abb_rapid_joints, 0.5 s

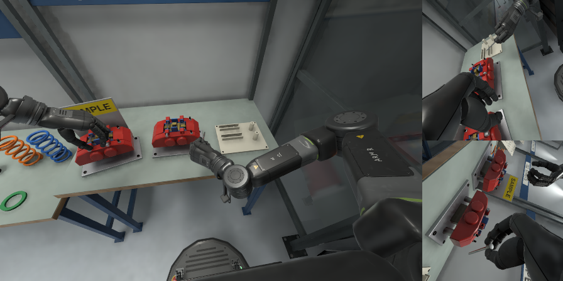R joints 79 34 -115 129 -22 -71 28, 445 -33 164, 94 -16 -31, 19 98 7, 3, tips 14 37 124, 24 55 125, 6 54 126, -10 43 56, -22 42 51. L joints 62 68 -46 102 107 -79 -40, 425 300 239, 1 0 -100, -34 94 -1, 20, tips 15 -29 125, 21 -64 126, 4 -64 125, -12 -65 122, -28 -67 109. Torso joints 334. Base. Head -8 48. Camera 77 -9 603, 65 -10 -75, -14 -99 0
T_ROB_R: MoveAbsJ [79.0,34.1,-114.8,129.5,-21.7,-71.1,28.4], vmax, fine, tool0;
T_ROB_R: g_MoveTo 3.2;
T_ROB_R: Set_thumb [13.9,36.6,124.0];
T_ROB_R: Set_index [23.9,55.3,125.2];
T_ROB_R: Set_middle [6.1,54.3,125.5];
T_ROB_R: Set_ring [-10.3,42.9,56.0];
T_ROB_R: Set_little [-21.9,41.7,50.6];
T_ROB_L: MoveAbsJ [61.6,68.4,-45.8,102.1,106.8,-79.4,-39.8], vmax, fine, tool0;
T_ROB_L: g_MoveTo 20.4;
T_ROB_L: Set_thumb [15.1,-29.1,124.5];
T_ROB_L: Set_index [21.0,-64.4,125.5];
T_ROB_L: Set_middle [4.1,-64.4,125.0];
T_ROB_L: Set_ring [-12.5,-65.2,121.7];
T_ROB_L: Set_little [-27.7,-66.7,109.2];
Set_torso [334.2];
Set_base [0.0,0.0,0.0];
Set_head [-8.1,47.9];

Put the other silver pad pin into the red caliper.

T_ROB_R: MoveAbsJ [73.5,20.2,-123.2,117.9,-40.0,-75.0,21.4], vmax, fine, tool0;
T_ROB_R: g_MoveTo 0.0;
T_ROB_R: Set_thumb [15.0,44.8,121.7];
T_ROB_R: Set_index [22.4,50.2,123.6];
T_ROB_R: Set_middle [6.0,51.0,124.1];
T_ROB_R: Set_ring [-10.4,43.1,56.0];
T_ROB_R: Set_little [-21.2,40.9,51.0];
T_ROB_L: MoveAbsJ [61.6,68.3,-45.8,102.1,106.8,-79.4,-39.8], vmax, fine, tool0;
T_ROB_L: g_MoveTo 20.0;
T_ROB_L: Set_thumb [15.1,-29.1,124.6];
T_ROB_L: Set_index [21.0,-64.1,125.6];
T_ROB_L: Set_middle [4.1,-64.1,125.5];
T_ROB_L: Set_little [-27.7,-66.6,109.2];
Set_base [-0.1,0.1,0.0];
